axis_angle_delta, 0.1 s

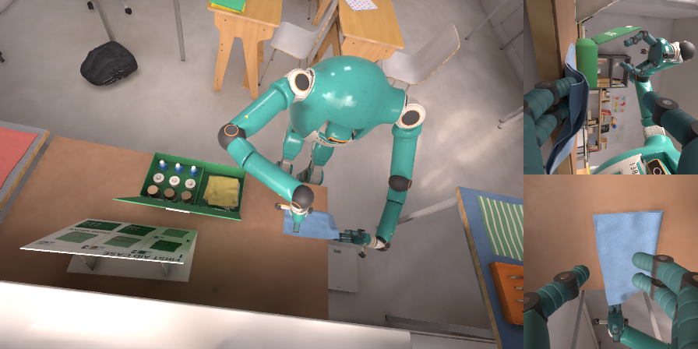R 514 -131 148, -1 24 -97, -100 1 1, 42, tips 0 -30 146, 12 29 147, -12 29 147. L 513 106 46, 0 -98 22, 1 22 98, 64, tips 0 41 145, 12 -40 147, -12 -41 147. Base. Camera 798 -401 1028, -45 12 -89, -11 98 18

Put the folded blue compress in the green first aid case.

right gripper: 4.2; thumb: 0.0 0.0 0.0; index: 0.0 0.0 0.0; middle: 0.0 0.0 0.0
left position: 0.0 0.1 -0.3; rotation: 1.00 -0.01 -0.01 0.8; gripper: 5.9; thumb: 0.0 -0.5 0.0; index: 0.0 0.4 0.0; middle: 0.0 0.4 0.0
base: 0.0 0.0 0.0
